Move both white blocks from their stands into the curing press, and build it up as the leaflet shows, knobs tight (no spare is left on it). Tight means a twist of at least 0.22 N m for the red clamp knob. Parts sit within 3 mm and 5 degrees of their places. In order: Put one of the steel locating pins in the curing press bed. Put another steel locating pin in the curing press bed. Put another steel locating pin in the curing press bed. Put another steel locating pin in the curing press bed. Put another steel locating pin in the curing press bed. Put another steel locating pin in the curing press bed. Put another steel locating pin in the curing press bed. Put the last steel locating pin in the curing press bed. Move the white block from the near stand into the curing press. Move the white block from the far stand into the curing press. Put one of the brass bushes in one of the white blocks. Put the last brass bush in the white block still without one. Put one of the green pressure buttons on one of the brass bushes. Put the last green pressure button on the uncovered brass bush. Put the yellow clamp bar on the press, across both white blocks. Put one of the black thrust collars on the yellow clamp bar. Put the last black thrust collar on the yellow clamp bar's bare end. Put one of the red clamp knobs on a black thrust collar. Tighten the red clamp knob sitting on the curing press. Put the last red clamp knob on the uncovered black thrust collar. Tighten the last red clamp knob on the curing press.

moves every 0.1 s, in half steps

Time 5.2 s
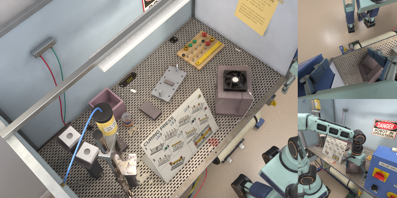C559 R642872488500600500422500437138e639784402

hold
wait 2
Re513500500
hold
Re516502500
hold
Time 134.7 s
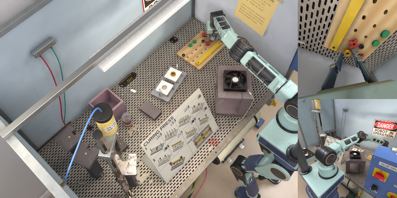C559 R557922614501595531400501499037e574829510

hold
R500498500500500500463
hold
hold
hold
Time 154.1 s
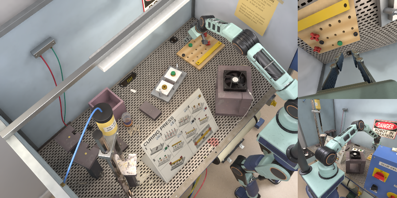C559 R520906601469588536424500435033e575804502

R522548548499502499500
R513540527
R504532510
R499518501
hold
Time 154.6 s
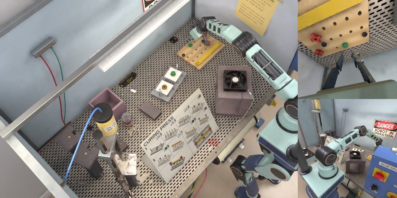C559 R523915606470588536424500435033e576815508

hold
hold
hold
R501510499
R503522500
R504536501
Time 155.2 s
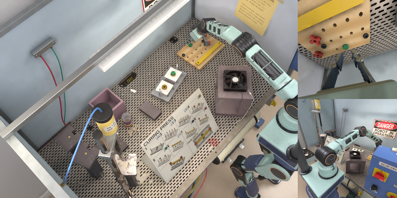C559 R523918606470588536424500435033e576816509

R504540501
R503536500
R500524500
R499514499
hold
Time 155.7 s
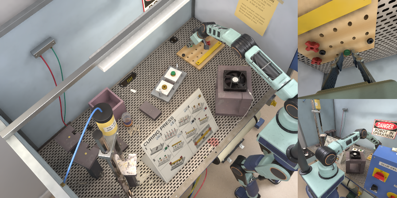C559 R524925606470588536424500435032e576821510

hold
R500498500501500499468
hold
hold
hold
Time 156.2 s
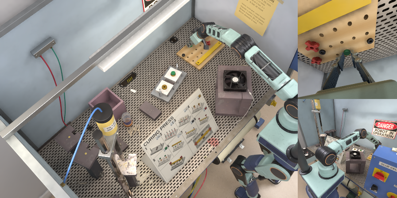C559 R523925606470588537424501435025e576821510

hold
hold
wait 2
R500492500
R500482500
R500472500
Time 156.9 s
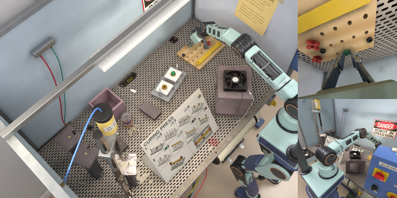C559 R523923606470588537424501435024e576819510

R500470500
R500470500
R501476499
R501488499
hold
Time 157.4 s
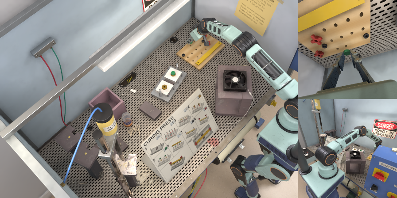C559 R524916605470588537424501435024e576815508

hold
R490492487500498500500e492490489
R482482470e485474479
R466468449500496500500e479458465
R454460430499494499500
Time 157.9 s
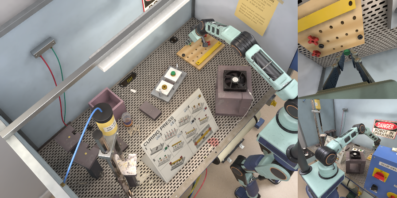C559 R521914601469588536424501434024e574809504

R445456419497492497500
R442456416497492497500
R444460415499490499500
R445464411499490499500
R447470406499490499500
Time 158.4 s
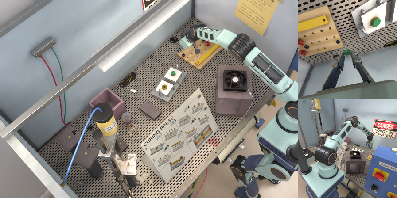C559 R504901576467589533431501428024e567796489

R450476404499490499500
R454484402500490500500
R454490399499490501500
R457498397499490501500e485478442
R460504397500490500500
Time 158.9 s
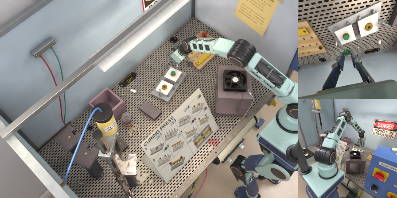C559 R491897549464588529438500422024e564787473

R462512397500492500500
R464520404500492500500
R469532421500492500500
R476542442
R486542469499498501500
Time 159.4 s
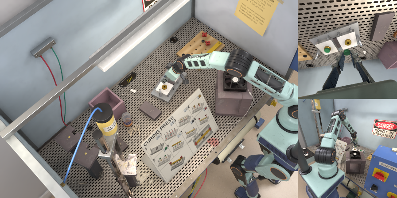C559 R482904526462588528443501418024e559787461

R494536489
R501520501
hold
hold
hold
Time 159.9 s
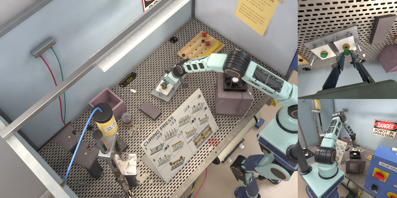C559 R481909524461588527443500418024e558789463

R500500500
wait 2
R500510500
R500520500
R499520501
R499516501
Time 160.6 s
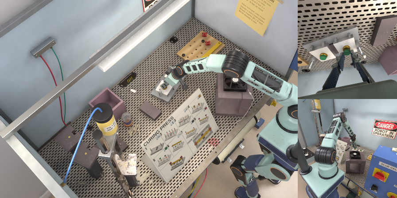C559 R481912525461588527443500418024e557791463

R500516500
R500516500
hold
R500502500
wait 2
R500502500500500500514
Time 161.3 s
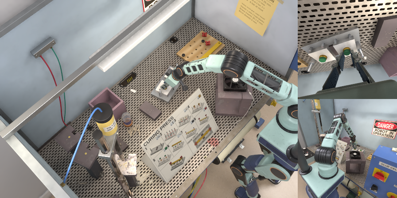C559 R481915525461588527443500418024e557792465

R500502500500500500508
hold
hold
hold
hold
R500484500
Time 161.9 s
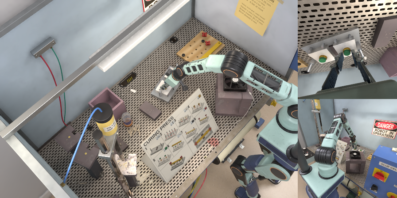C559 R481915525461588527443500418032e557793465

R503468503500498497500
R518458516499488496500
R535458533496478493500
R551464551494472491500
R559472557493466490500
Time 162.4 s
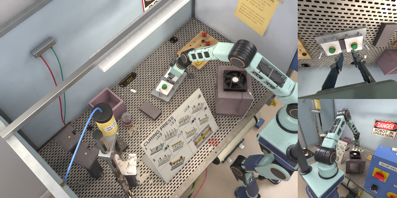C559 R490904533463591518459501409032e565785472

R561482558494464489500
R562486560496464487500e535502558
R559492554496466487500e527510550
R558494555497466489505e525516548
R556496554499464487500
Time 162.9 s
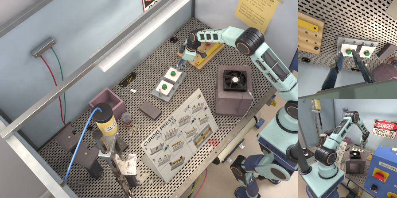C559 R506901548470595503491501400037e575786488

R558498553499464487500
R556500551500466489500
R558502553501466487500
R555502553503466486497
R556504554504464487500
